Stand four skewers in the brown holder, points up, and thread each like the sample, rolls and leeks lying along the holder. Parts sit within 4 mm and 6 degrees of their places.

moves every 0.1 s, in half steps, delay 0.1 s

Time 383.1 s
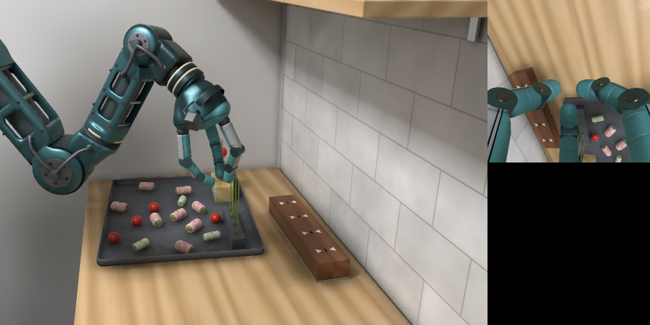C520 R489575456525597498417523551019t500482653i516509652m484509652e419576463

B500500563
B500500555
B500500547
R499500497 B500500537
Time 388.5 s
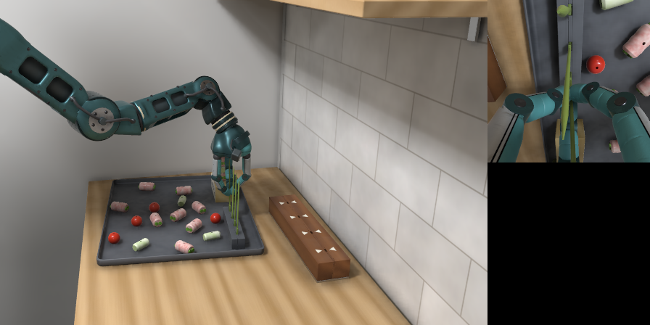C520 R492619537500600500407500536000t500495652i507504652m492504652e422565505

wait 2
Rt500503499i496498498m504498498
Rt500500499i499500500m501500500
Rt500499500i501500500m499500500
Rt500498500i501501500m499501500
Rt500498500i502501500m498501500
Rt500497500i502501500m498501500
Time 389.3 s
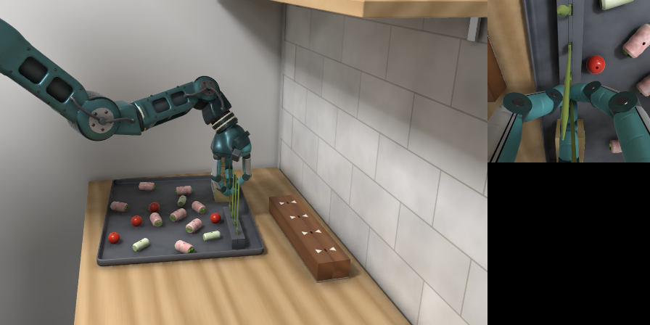C520 R492619537500600500407500536002t500493652i509505652m491505652e422565505

Rt500493500i505503500m495503500
Rt500493500i504502500m497502500
Ri502501500
hold
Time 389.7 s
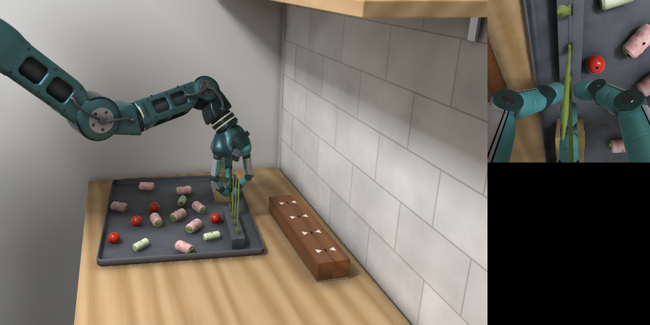C520 R492619537500600500407500536012t500487652i513508652m487507652e422565505

Rt500499500
R499500502
Rt500504500i496498500m504498500
hold
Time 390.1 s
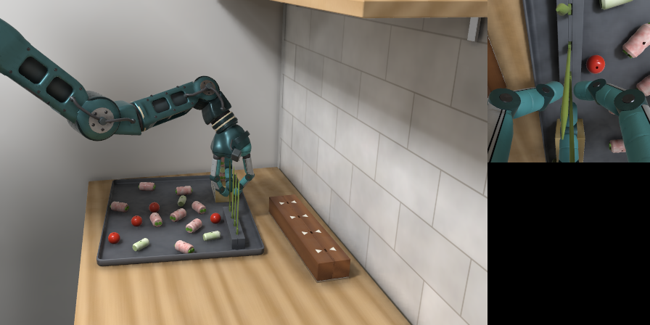C520 R492619537500600500407500536013t500485652i513507652m487507652e422565505

Rt500504500i496498500m504498500
Rt500504500i496498500m505497500
Rt500504500i496498500
Rt500504500i496497500m505497500
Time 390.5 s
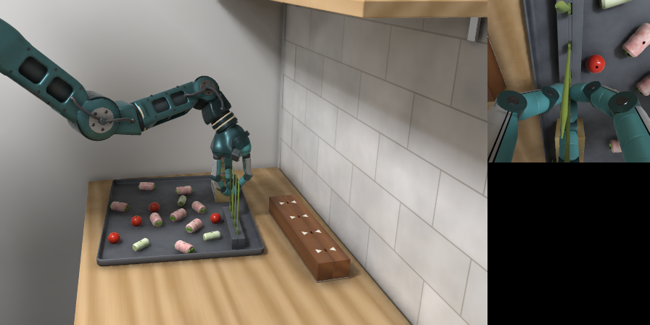C520 R492619537500600500407500536002t500491652i508505653m492505653e422565505

Rt500501500i498499499m502499499
Rt500503498i494497496m506496496
Rt500506496i491495494m509495493
Rm509495494
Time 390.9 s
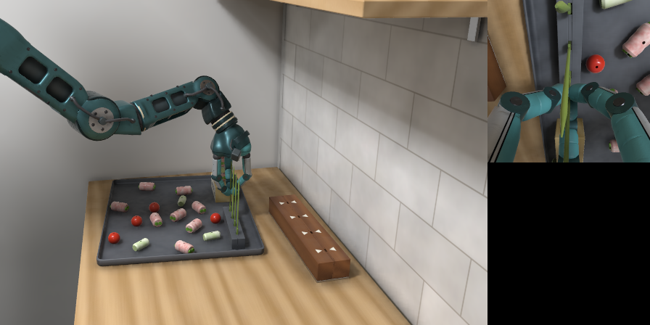C520 R492619537500600500407500536000t500492652i507504652m493504653e422565505

Ri493496495
R498496499
R498488499m507496496
R500472500
R502450501
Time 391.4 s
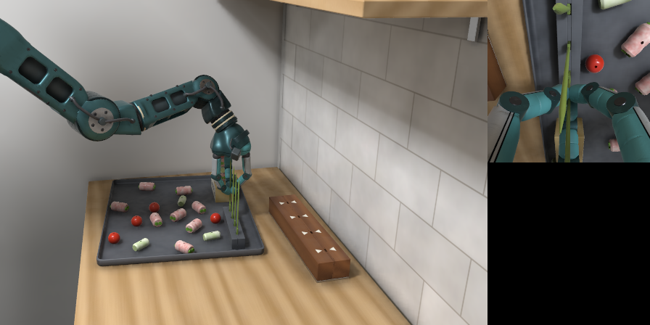C520 R491618537500600500407500536000t500492652i507504652m494504652e422565505

R502434501
R502430501
R500442500
R500464500
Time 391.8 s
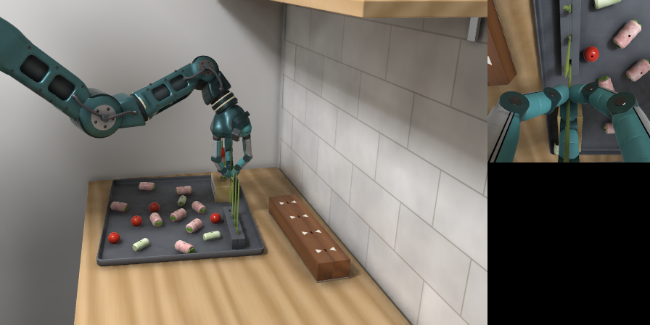C520 R492605538500600501407500536000t500492652i507504652m494504652e423563506

R500482500
R500492500
hold
hold
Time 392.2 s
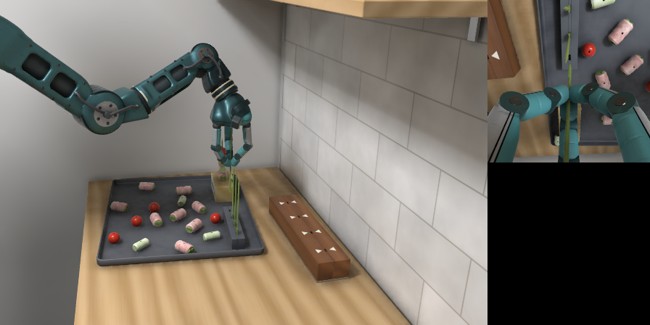C520 R492600537500600500407500536000t500492652i507504652m494504652e424562507

hold
R507490500
R517474500502498497500
R540446498511494491500
R567422497517490485500
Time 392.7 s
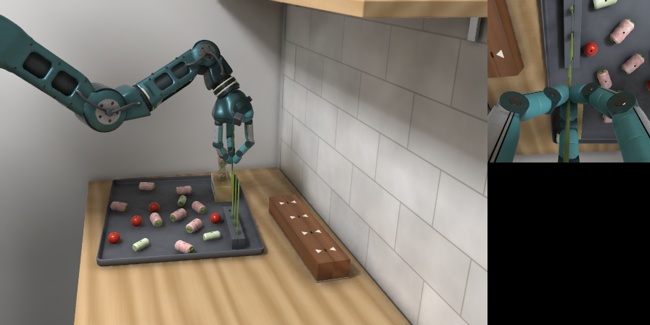C520 R493598538501600501407500536000t500492652i507504652m494504652e425561507

R593416495522488481500
R603428495525486478500
R595458495523486480500
R580484496520490482500
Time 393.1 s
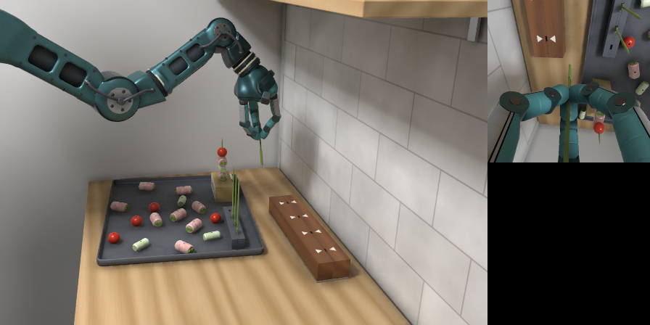C520 R511581537513598516404508528000t500492652i507504652m494504652e434553504

R552498499513494487500
R526500501508496491500
R509502501
hold
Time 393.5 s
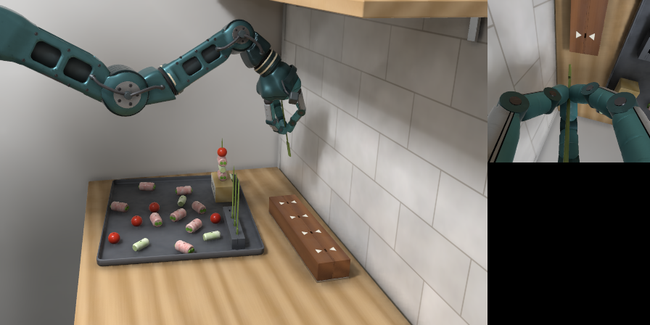C520 R524579537521594527404514524000t500492652i507504652m494504652e439550500

Ri494495497m507495496
R500500500
hold
R500508500e500508500
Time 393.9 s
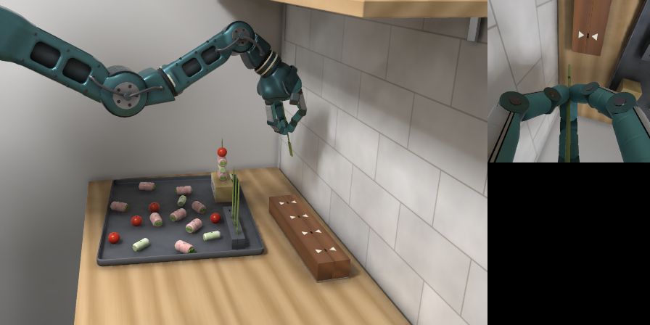C520 R524579537521594528404515524000t500492652i507504652m494504652e438551499

R500522500e500522500
R500536500e500536500
R500548500e500544500
R500554500i493495496e498546499
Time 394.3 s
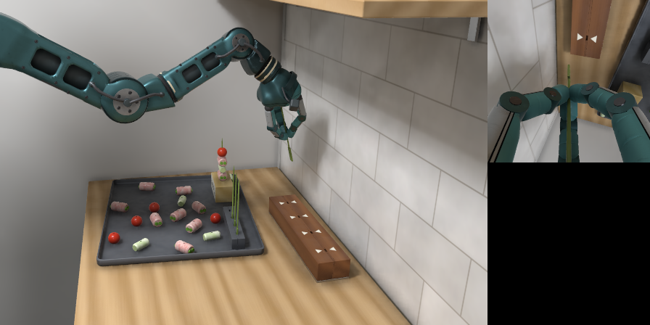C520 R524584537521594528404515524000t500492652i507504652m494504652e438555499

R500548500e498544499
R500542500e500542500
R500540500e500542500
R498542499e500542500
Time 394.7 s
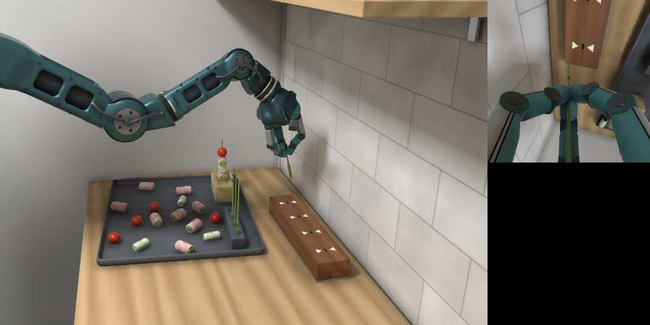C520 R524594537521594528404515524000t500492652i507504652m494504652e438564499

R500538500e500540500
R500538500e502540501
R500538500e502540501
R500534500e502538501
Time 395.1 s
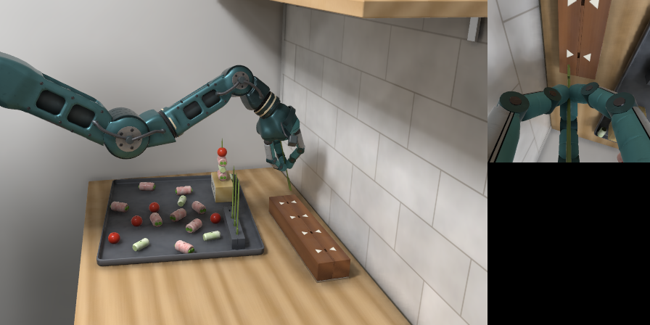C520 R524603537521594528404515524000t500492652i507504652m494504652e438573499

R500522500e502530501
hold
hold
Ri493495496
